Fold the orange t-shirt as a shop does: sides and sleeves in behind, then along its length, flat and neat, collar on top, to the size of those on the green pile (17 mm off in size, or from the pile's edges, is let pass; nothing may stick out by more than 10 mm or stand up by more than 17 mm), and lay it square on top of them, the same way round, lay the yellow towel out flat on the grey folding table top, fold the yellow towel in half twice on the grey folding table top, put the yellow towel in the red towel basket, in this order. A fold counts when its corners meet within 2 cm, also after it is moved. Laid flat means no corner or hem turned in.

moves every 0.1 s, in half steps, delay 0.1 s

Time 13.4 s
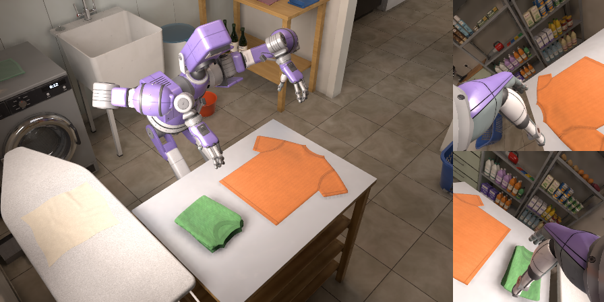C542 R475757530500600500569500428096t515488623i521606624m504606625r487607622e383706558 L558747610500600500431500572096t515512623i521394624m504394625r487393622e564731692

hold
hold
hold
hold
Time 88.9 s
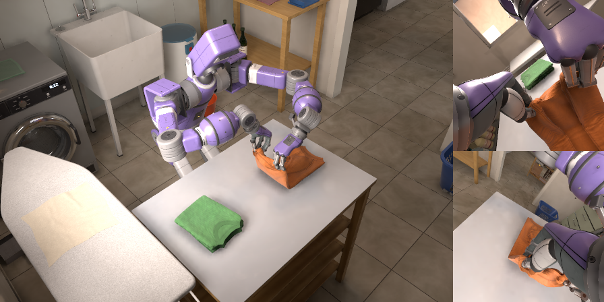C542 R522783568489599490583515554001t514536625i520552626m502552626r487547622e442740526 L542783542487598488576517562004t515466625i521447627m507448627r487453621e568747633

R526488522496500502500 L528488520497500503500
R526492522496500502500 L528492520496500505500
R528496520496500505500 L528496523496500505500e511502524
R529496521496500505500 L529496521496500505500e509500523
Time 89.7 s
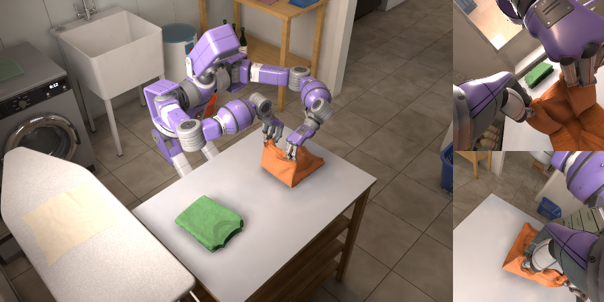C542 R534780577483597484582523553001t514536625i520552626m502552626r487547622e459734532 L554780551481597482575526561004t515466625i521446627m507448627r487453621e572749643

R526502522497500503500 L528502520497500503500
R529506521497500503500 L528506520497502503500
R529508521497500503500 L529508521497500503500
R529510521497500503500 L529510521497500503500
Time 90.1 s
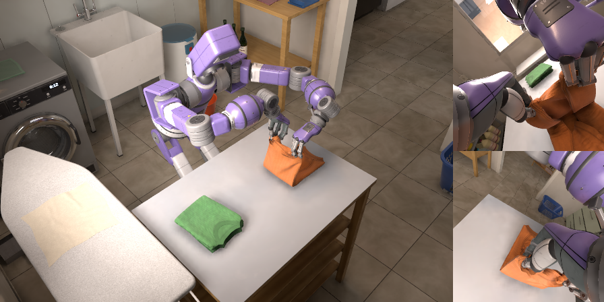C542 R541780582481596482581526553001t514536625i520552626m502552625r487547622e467732537 L561780556479596480575529560004t515466625i521446627m507447627r487453621e573751647

R528510520497500503500 L528510520497500503500
R528508520496500502500 L528508520496500505500
R528508520496500502500 L528508520496500505500
R528510520497500503500 L529510521497500503500
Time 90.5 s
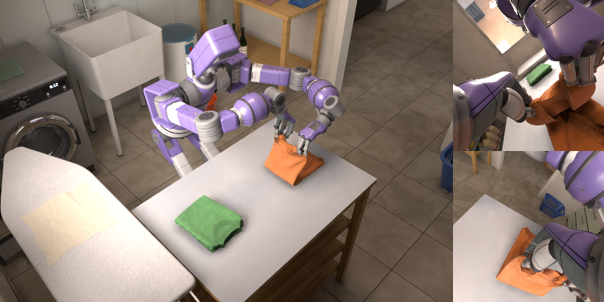C542 R547782586478596480580529552001t515536625i520552626m502552625r487547622e475733542 L567782560476594477574533559004t515466625i521446627m507447627r487453621e574754650

R529518521497500503500 L530518520497500503500e501504514
R529526521496500502500 L529526518496500505500
R528530520495500503500 L529528521496500505500
R529528518496500505500 L528530520496500505500
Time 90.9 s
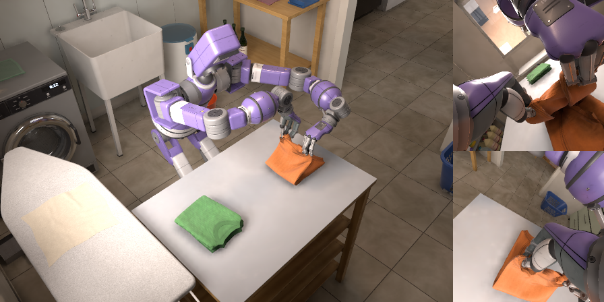C542 R553787590476594478580532551001t515536625i520552626m502552625r487547622e482734548 L573787564473593475572537558004t515466624i521446627m507447627r487453621e575756653

R529528521497500503500e533506535 L529532521496500505500
R528530520497500503500 L528530520496500505500
R523532516496500502500 L523530516497500503500
R520534514496500502500e522528523 L520534514497500503500e500508500
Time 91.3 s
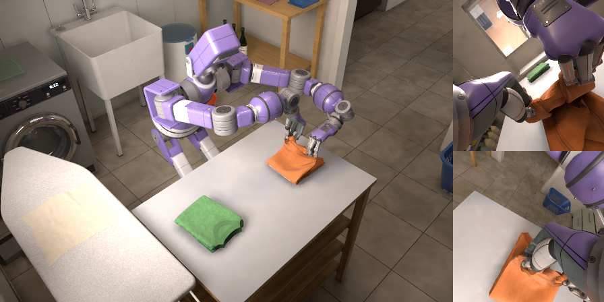C542 R559793595473593475578536550001t515536625i520552626m502552625r487547622e489737555 L579793569470591472571541557004t515465624i521446627m507447627r487453621e575760655

R518534512497500503500e522536523 L518534512497500503500e497520497
R518534512497500503500e519532524 L518532512496500502500e497522497
R517534514496500502500 L518536512496500502500
R515530513496500502500 L517532511497500503500
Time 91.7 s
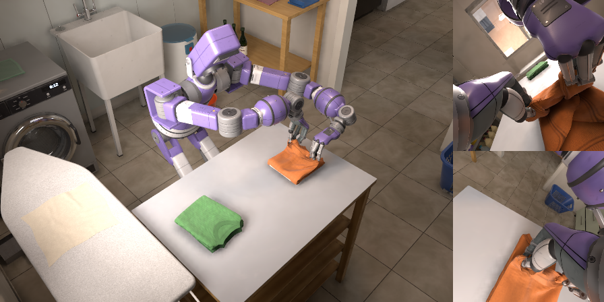C542 R563801597471592473578539549001t515536625i520552626m502552625r487547622e494743561 L583801572468590470570544556004t515465624i521446627m507447627r487453621e574764654

R511518506 L509520508
hold
hold
R499500502
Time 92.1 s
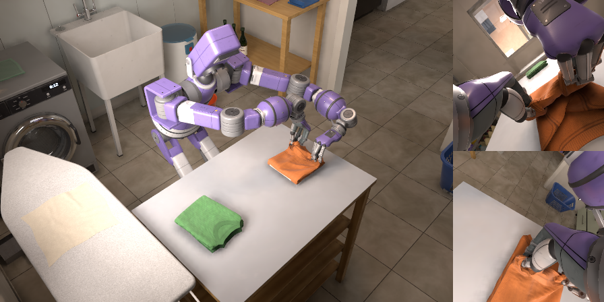C542 R565804598470591472577540549001t515536625i520552626m502552625r487547622e496746564 L585804573467589469570545556004t515465624i521446627m507447627r487453621e574766653

hold
hold
R500500500
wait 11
R503506503 L503506503
R508514506e505518509 L506512505
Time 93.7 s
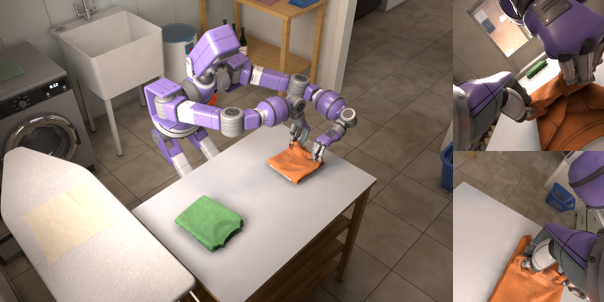C542 R565804599470591472577540549001t515536625i520552626m502552625r487547622e496746564 L585804573467589469570545556004t515465624i521446627m507447627r487453621e574766653

R508518509e508526512 L509516508
R508516506e505520509 L508516509
R508514506 L506516508
R506514508 L506514508
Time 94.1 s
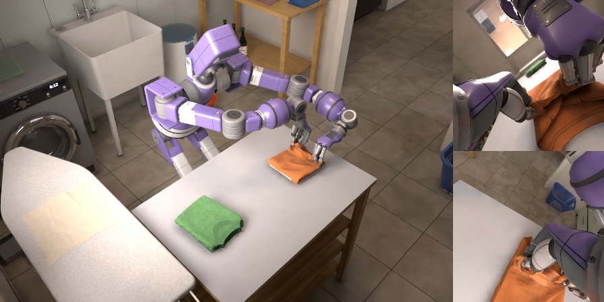C542 R566807600470591472577540549001t515536625i520552626m502552625r487547622e498750566 L586808575467589469570545556004t515465624i521446627m507447627r487453621e573767653

R508516509 L506514508
R508514506 L509514508
R505510504
hold
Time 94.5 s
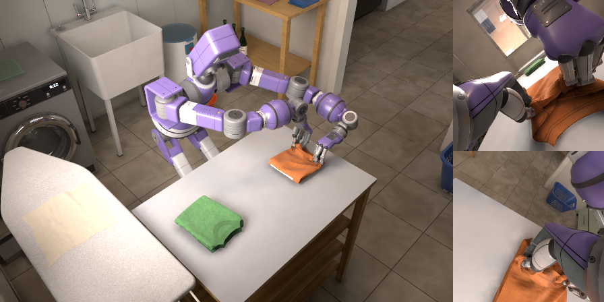C542 R568810602470591472577541549001t515536625i520552626m502552625r487547622e499752569 L588810576467589469570545556004t515465624i521446627m507447627r487453621e573768652

hold
hold
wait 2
R500500500507500495500t505536483i499480490m503490495r500501500 L500500500505500494500t504466485i497525489m498513493r500499500
R502500501510500490500t503521491i500492495m502499497r500508501 L502500501511500486500t502480492i499512495m498505495r500492501
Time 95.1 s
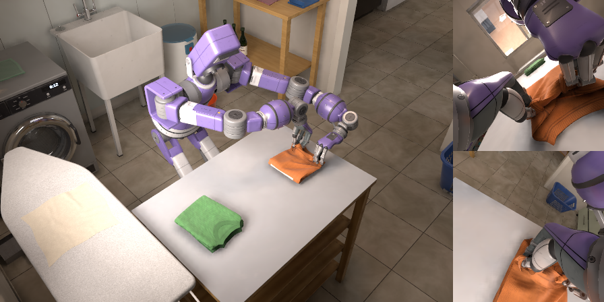C542 R568811602471591472577540549001t515536625i520552626m502552625r487547622e499752569 L588811576467590470570544556004t515465624i521446627m507447627r487453621e573768652

R502502501512500489500t500500498i500508499m501511499r500513501 L502500501515500484500t500500498i499494499m498489499r500487501
R502502501512500489500t499489500i500515500m500515500r499522501 L500500500515500484500t500509500i499486499m500485499r500479501
R500502500512500489500t499486501i500515500m500514501r500515500 L501502498515500484500t500511501i499485499m500486499r500486500
R502500501510500488500t500488501m500508501r501507499 L503500500515500484500t500511501i500489498m500493499
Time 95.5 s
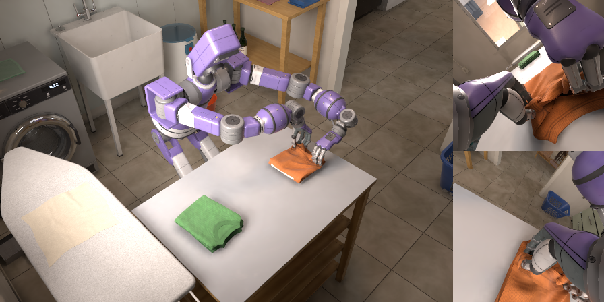C542 R569811602479596481580529552018t515531624i521563625m504565625r487566623e496754563 L589811577478596480574529560019t515470624i521436626m504435626r487435623e574765653

R502502501510500488500t500496500i500503500m500502500 L500500500515500484500t500504500i500497499
R503502500512502489500i500499500 L502500501513500485500t500500499i500501500
R506502502510500490500t500501500 L506502505510500488500t500498500m500501500
R509502508509500492500 L511502509509500489500
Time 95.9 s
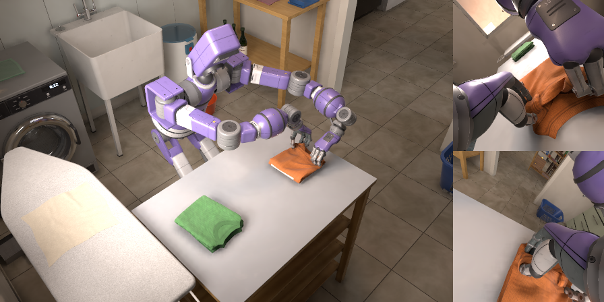C542 R570811603487599489583517554029t515524624i521569625m504569625r488569622e493757558 L590811577490599490577514562030t515475624i521430625m504431625r487432622e574762653

R512502510508500491500 L512502510510500490500i500501500e501484498
R514502509508500491500 L512502507509500492500e501484493
R514502509508500491500 L512502507508500491500
R512502510506500492500 L512502510508500491500
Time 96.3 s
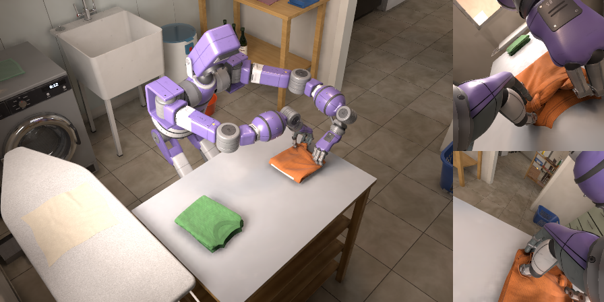C542 R573812605494600495583508555029t515525625i521568625m504569625r488569622e492760557 L592812579497600497578504563028t515475624i521431625m504432625r487432622e575759653

R512502510508500494500 L514502511508500491500
R512502510509500492500 L512502510509500492500
R512502510 L512502510507500495500
R515502510503500497500 L515502510503500497500i500501500
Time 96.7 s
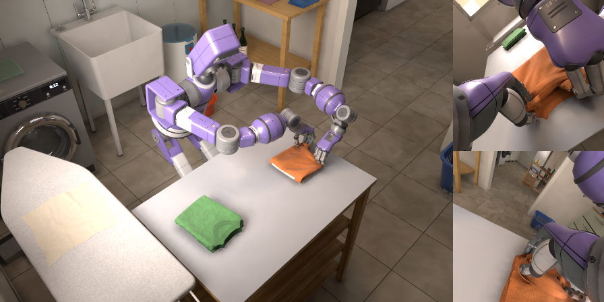C542 R575812608499600500584500555029t515525625i521568625m504569625r488569622e491763558 L595812582503600503578495563028t515474624i521431625m504432625r487432622e575757653

R515500513503500497500 L515502513501500498500
R515500513503500497500 L515502513501500498500
R514502511 L515500513501500498500
R514502511501500498500e511494514 L517500511501500498500
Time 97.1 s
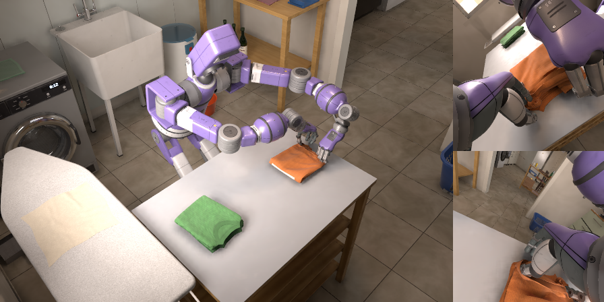C542 R579812610501600502584498555029t515525625i521568625m504569625r488569622e493764560 L599812585505600504578494563028t515475624i521432625m504432625r487432622e575757653

R515500513503500497500 L517500511501500498500
R517500511 L514500511501500498500
R515500513503500497500 L514500511501500498500
R514498511 L515498513501500498500
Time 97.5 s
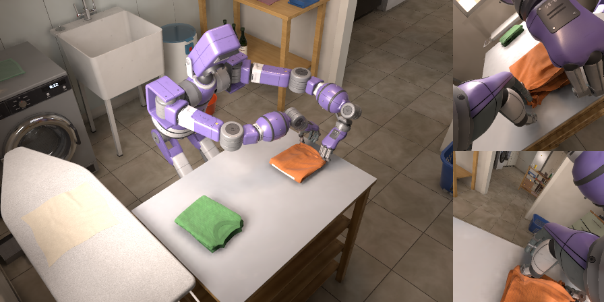C542 R582813613503600503584496555029t515525625i521568625m504569625r488569622e495763564 L602812587505600505577492563028t515475624i521432625m504432625r487432622e575757652

R506484505499500502500 L511484509499500502500
R499468504496500505500 L505468504495500506500
R496460505495500503500 L503462503492500509500
R493460502495502503500 L502462501494498508500
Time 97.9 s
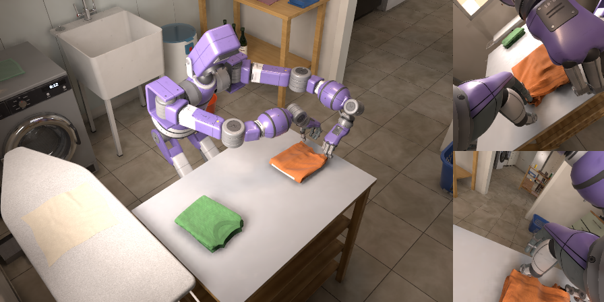C542 R583808614501600502584498555029t515525625i521568625m504569625r488569622e497761566 L604808589503600503578496563028t515475624i521432625m504432625r487432622e575756652

R475468490497510503500 L496470499496492505500
R457474480499518502500 L488476495499484502500e506484533
R447478477500522500500 L485478493500482500500
R445480478502522501500e463474447 L484478495500482500500
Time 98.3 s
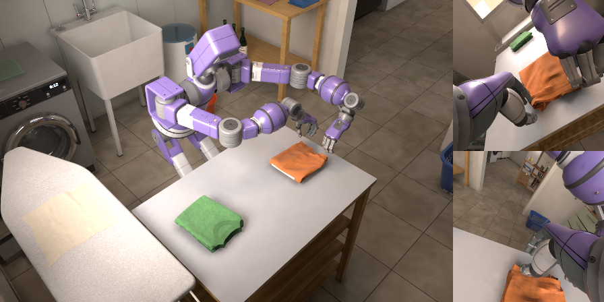C542 R577801612500600500588500547029t515525625i521568625m504569625r488569622e494756560 L603802588500600501572500569027t515475624i521432625m504432625r487432622e575753656

R447480477502522501500 L487480494499480502500
R447478477500524500500 L487478494499480502500
R447480477499524502500 L485480496500482500500
R447480477500522503500 L485480496500482500500
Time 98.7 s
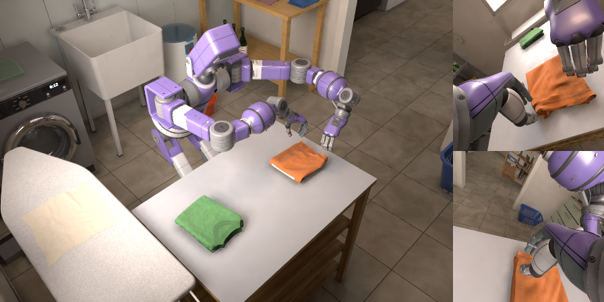C542 R565797607501600500595499531029t515525625i521568625m504569625r488569622e486751549 L599797587500600500562500579027t515475624i521432625m504432625r487432622e576751663

R447478477502522501500 L485478493500482500500
R447478477502522501500 L485478493500482500500
R448480478499522502500e469476475 L485480493500482500500
R445480478499524502500e471474479 L487480494500480500500
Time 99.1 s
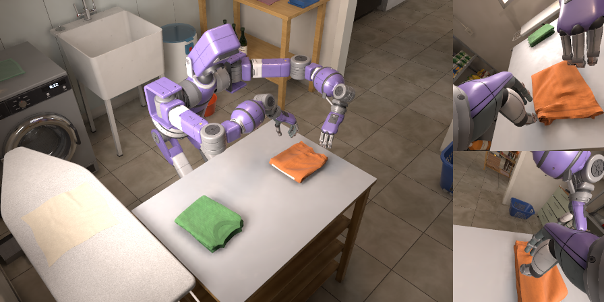C542 R553792602500600501599499514029t515525625i521568625m504569625r488569622e478748542 L596792585500600501550500587027t515475624i521432625m504432625r487432622e576749668

R445480478499524502500e466480475 L487478494498480499500
R452480479500520500500e471482482 L485480496500482500500
R472488487500512500500 L491488498499490502500
R490496497 L498496499
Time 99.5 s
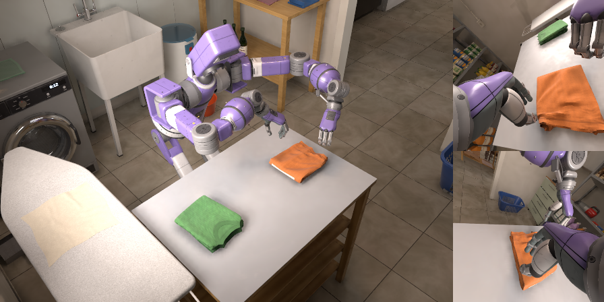C542 R542788597501600500600499498029t515525625i521568625m504569625r488569622e471743537 L593788584500600500538500593027t515475624i521432625m504432625r487432622e576747672

R500500500500500503500 L503500500500500500500
hold
hold
hold
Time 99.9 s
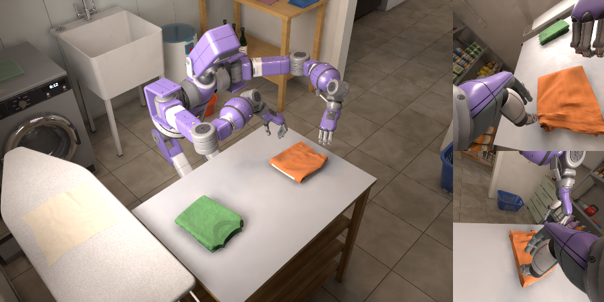C542 R542788597500600500600500497029t515525625i521568625m504569625r488569622e471742537 L593788584500600500537500593027t515475624i521432625m504432625r487432622e576747672

L500506510500488500500t500506500i500494500m500494500r500494499
L500512518500476500500t500511500i500488500m500489500r501489499
L501514521500472500500t500516500i500484500m500484500r500485500
L501514521500472500500t500517500i500483500m500483500r500485500
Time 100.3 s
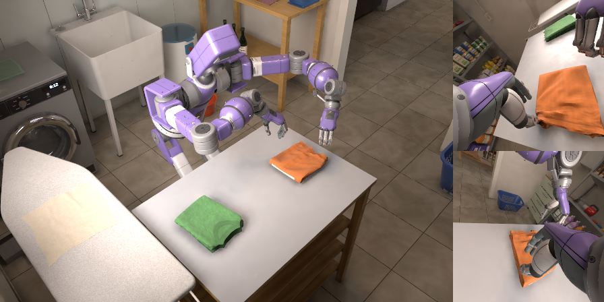C542 R542788597500600500600500497029t515525625i521568625m504569625r488569622e471742537 L593789587500600500526500596044t515482625i521423625m504424625r488423621e576747676

L502514520500472500500t500518500i500483500m500483500r500483500
L504514521500470500500t500516500i500483500m500483500r500485500
L502516523500470500500t500516498i500486499m500484500r500483500e493494533
L501514521500472500500i500492498
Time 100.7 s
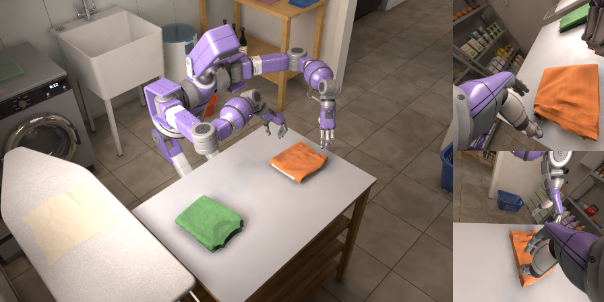C542 R542788597500600500600500497029t515525625i521568625m504569625r488569622e471743537 L594793591500600500504500600090t515505625i521399626m504401625r487402622e575747684

L501512521499472502500
L501514521500472500500
L501516521500472500500
L502514520500472500500
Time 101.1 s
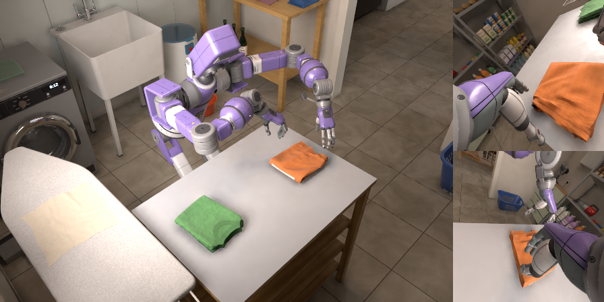C542 R542788597500600500600500497029t515525625i521568625m504569625r488569622e471743537 L594796596500600500483500598096t515512623i521398626m504394625r487394622e573747691

L504514521500472500500
L504514521500472500500
L501514521500472500500
L502514520500472500500
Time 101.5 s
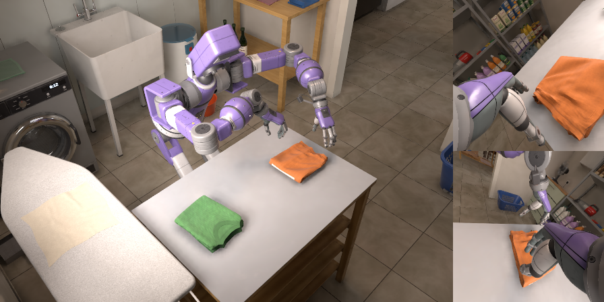C542 R542788597500600500600500497029t515525625i521568625m504569625r488569622e471743537 L595799601500600500462500592096t515512623i521399626m504394625r487393622e571748696

L501516514500478500500
L501520508500486500500
L501520506502488501500
L502520504502488501500
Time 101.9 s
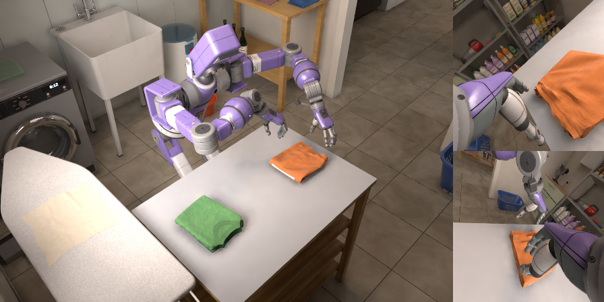C542 R542788597500600500600500497029t515525625i521568625m504569625r488569622e471743537 L595803603500600500448500586096t515512623i521399626m504394625r487393622e570749698

L502520504500490500500
L502520504500488500500
L502520504500488500500
L502520504500490500500
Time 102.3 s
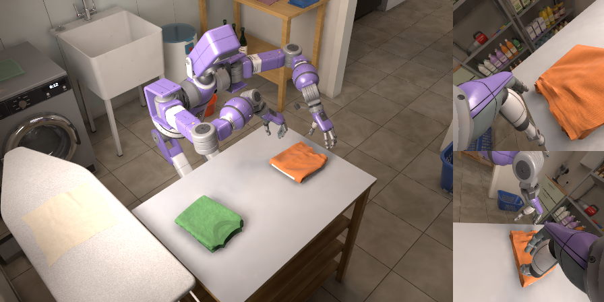C542 R542788597500600500600500497029t515525625i521568625m504569625r488569622e471743537 L595807604500600500441500581096t515512623i521399626m504394625r487393622e570750698

L500520503500494500500
L497518500
L498518499
L498518499e502496494
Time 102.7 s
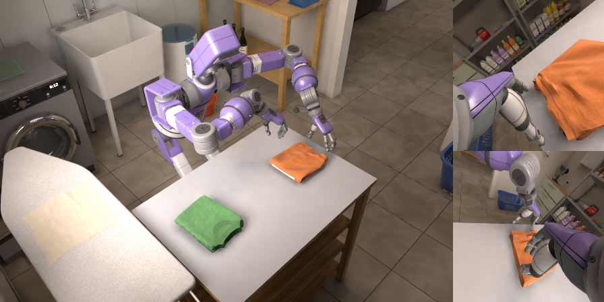C542 R542788597500600500600500497029t515525625i521568625m504569625r488569622e471743537 L595811605500600500438500578096t515512623i521399626m504394625r487393622e570752698

L500518500
L498516499
L495512496
L492502494
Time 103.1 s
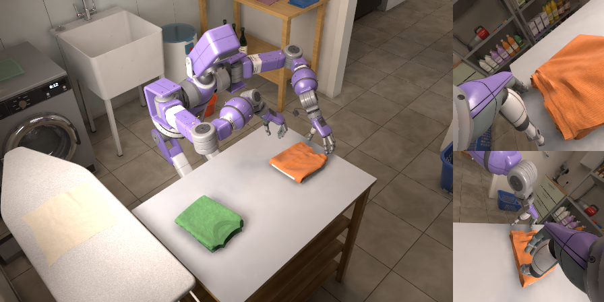C542 R542788597500600500600500497029t515525625i521568625m504569625r488569622e471742537 L595815604500600500438500578096t515512623i521399626m504394625r487393622e571751697

L491500492
L491500492
L491500492
L491500492
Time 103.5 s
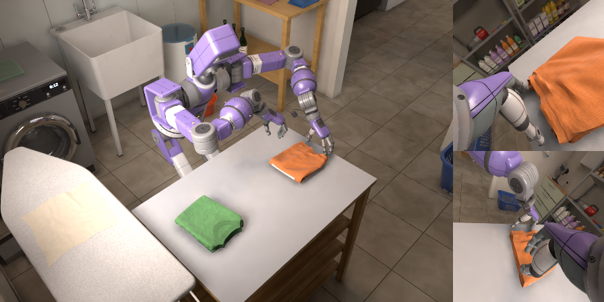C542 R542788597500600500600500497029t515525625i521568625m504569625r488569622e471742537 L593815603500600500438500578096t515512623i521399626m504394625r487393622e571752696

L491500492
L491500492
L491500492
L491500492
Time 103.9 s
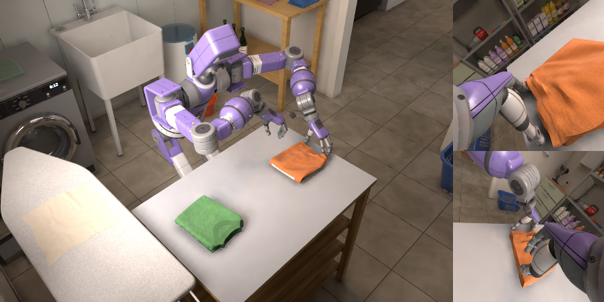C542 R542788597500600500600500497029t515525625i521568625m504569625r488569622e471742537 L591815601500600500438500578096t515512623i521398626m504394625r487393622e572752695

L491500492
L491500492
L491500492
L491500492
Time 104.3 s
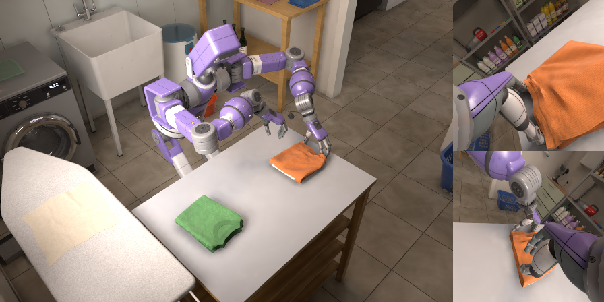C542 R542788597500600500600500497029t515525625i521568625m504569625r488569622e471742537 L589815600500600500438500578096t515512623i521398625m504394625r487393622e572752693

L491500492
L491498492
L497496497
L505492504
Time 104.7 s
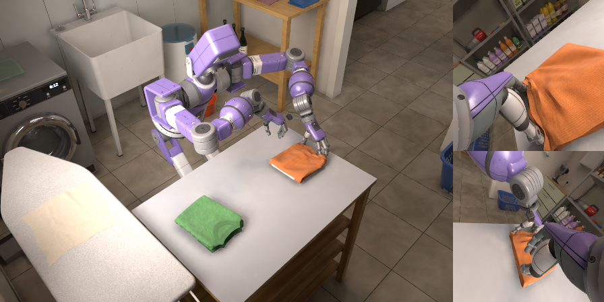C542 R542788597500600500600500497029t515525625i521568625m504569625r488569622e471742537 L587815598500600500438500578096t515512623i521398625m504394625r487393622e573752692

L508490506
L507486504500502500500
L506474499500512500500
L502462494500526500500
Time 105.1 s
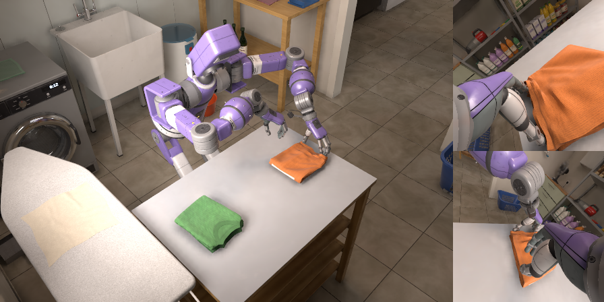C542 R542788597500600500600500497029t515525625i521568625m504569625r488569622e471742537 L589812599500600500439500579096t515512623i521398625m504394625r487393622e572752693

L502456491500532500500
L502454491500532500500
L502454491500532500500
L500456490500532500500
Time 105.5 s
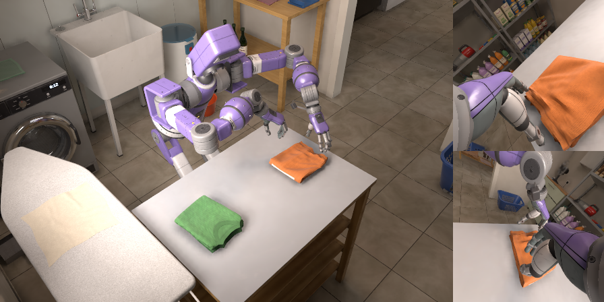C542 R542788597500600500600500497029t515525625i521568625m504569625r488569622e471742537 L589802597500600500459500591096t515512623i521398625m504394625r487393622e572749694

L500454490500534500500e504480493
L502454491500532500500
L503454490500532500500
L502458491500530500500
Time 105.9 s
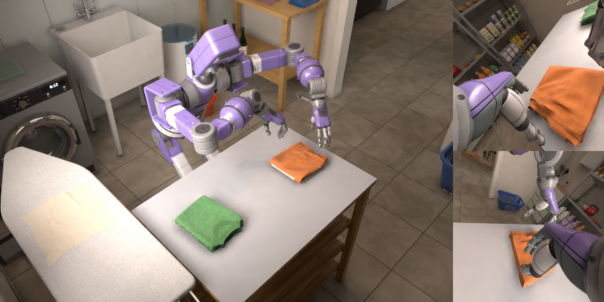C542 R542788597500600500600500497029t515525625i521568625m504569625r488569622e471742537 L589792595500600500483500599096t515512623i521398625m504394625r487393622e572746692

L501474496500520500500
hold
L500500500
hold
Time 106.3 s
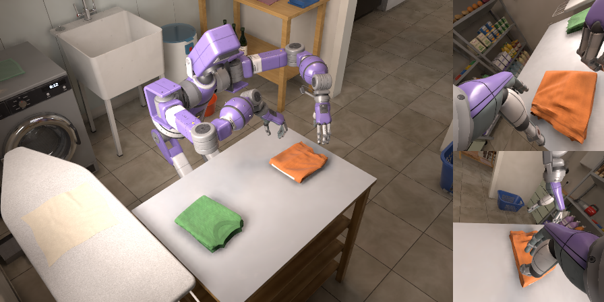C542 R542788597500600500600500497029t515525625i521568625m504569625r488569622e471742537 L589788594500600500495500600096t515512623i521398625m504394625r487393622e573745690

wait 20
Rt509505500i501509501m500502501r500501500
Rt535520495i502527500m500516504r499510502
Rt549539481i504552489m500549500r498532501
Rt540554464i504557477m500564488r496559488
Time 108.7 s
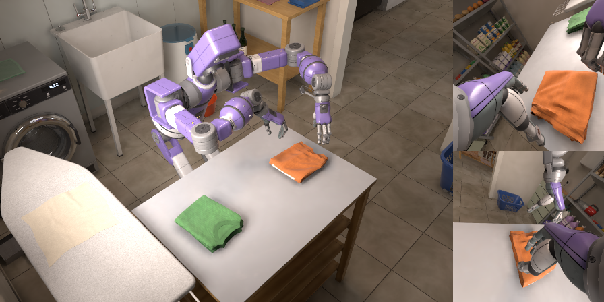C542 R542788597500600500600500497031t529531625i522580627m504574627r488572623e471742537 L589788594500600500495500600096t515512623i521398625m504394625r487393622e573745690

Rt508558456i503540477m501556478r496556479
Rt490542467i502519485r498535481
Rt489520483i501508492r499513490
Rt492507496i501506494m500508492r499509491
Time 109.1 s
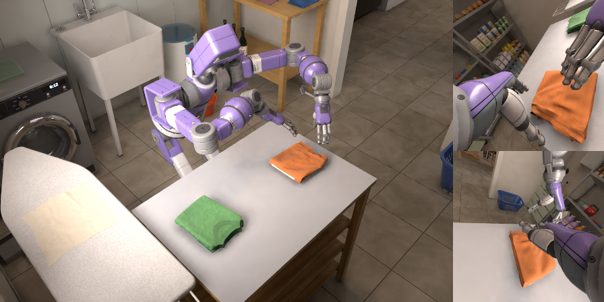C542 R542788597500600500600500497028t564597578i526638603m504644611r483636606e471742537 L589788594500600500495500600096t515512623i521397625m504394625r487393622e573745690

Rt496502500m500507494
Rm500505495
R501500498t501500500
R503500497t501499500 B498500500
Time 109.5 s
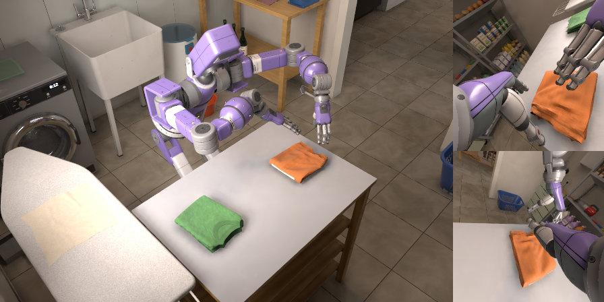C542 R542788597500600500600500497030t556604574i527643597m505654602r482645598e471742537 L589788594500600500495500600096t515512623i521397625m504394625r487393622e573745690

R504500495m500499500 B497500500
R504500495t499500500m500499500 B496500500
R505500494t497501500m500504495 B495500500
R509500492 B494500500
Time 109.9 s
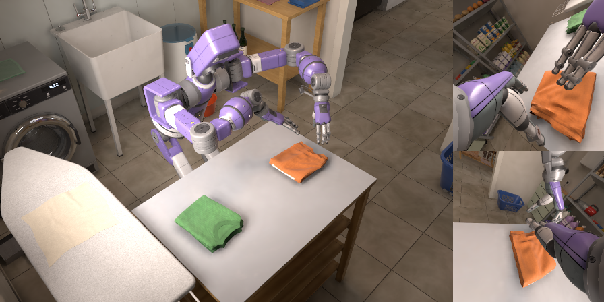C542 R542788597500600500600500497028t558603574i527643597m505648609r482645597e470743537 L588788595500600500495500600096t515512623i521397625m504394625r487393622e572745691

R510500490t498501500 B494500500
R510500490 B493500500
R511500486 B491500500
R513498487t502499500m500499500 B490500500
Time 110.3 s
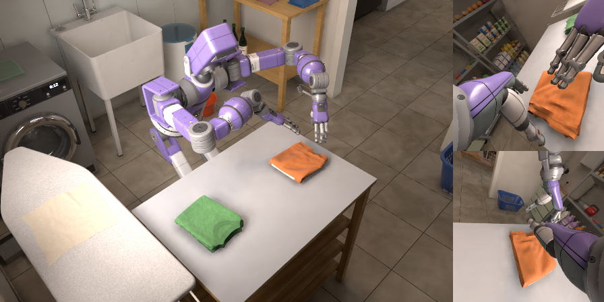C542 R542788597500600500600500497028t555604574i527643597m505650606r482645597e468743539 L587788597500600500495500600096t515512623i521397625m504394625r487393622e570745693

R513498487t501500500m500503496 B490500500
R515500484 B489500500
R518500481 B488500499
R518500481 B487500499
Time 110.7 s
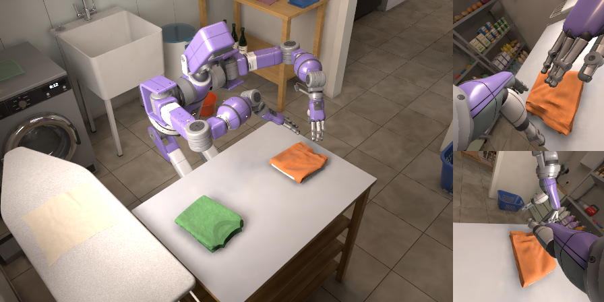C542 R542788597500600500600500497028t556604574i527643597m505650607r482645597e465744543 L584788600500600500495500600096t515512623i521397625m504394625r487393622e567745696

R518500481 B486500500
R521500481 B486500500
R521500481m500499500 B486500500
R521500478m500503496 B485500500
